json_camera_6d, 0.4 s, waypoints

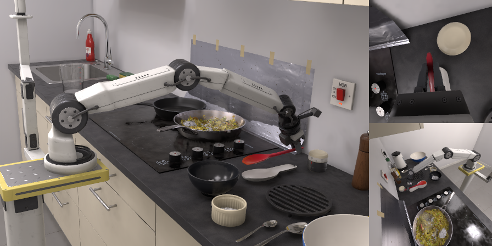R 367 82 1481, 35 69 63, 49 44 -75, 12. Camera 581, 3 -95 -30
{"arm": {"position": [0.367, 0.082, 1.481], "rotation": [0.796, -0.574, 0.190, 0.495, 0.437, -0.751], "gripper": 0.012}}

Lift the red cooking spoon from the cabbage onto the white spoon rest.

{"arm": {"position": [0.372, 0.094, 1.478], "rotation": [0.783, -0.574, 0.241, 0.543, 0.439, -0.716], "gripper": 0.000}}
